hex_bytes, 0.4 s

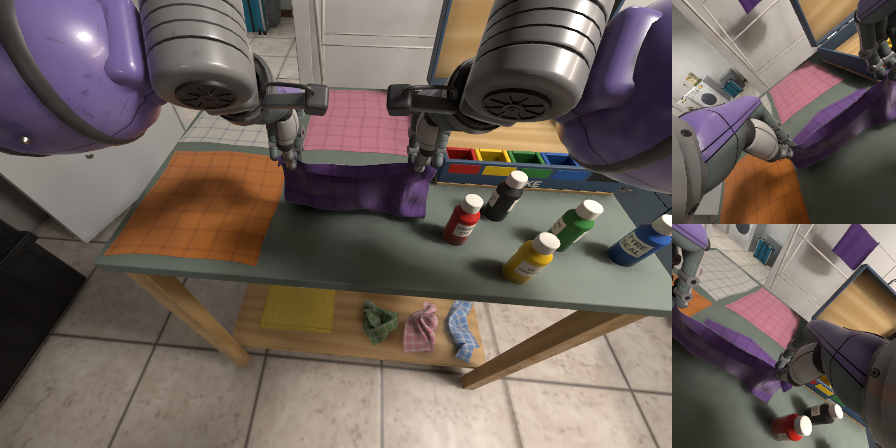R 118 266 322, 1 100 7, 3 -7 100, 0, tips 14 41 125, 22 54 125, 3 50 126, -13 47 122. L -63 269 336, 1 100 6, -15 6 -99, 0, tips 14 -38 125, 21 -51 126, 3 -55 125, -13 -47 122. Base. Head 5 52. Camera 394, 0 79 62, 100 0 0

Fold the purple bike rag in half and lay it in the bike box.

7E195059279380281AFFF8008008008008008008008008008008008007E768B59687C7FC803FFF800800800800800800800800800800800800800800800800800
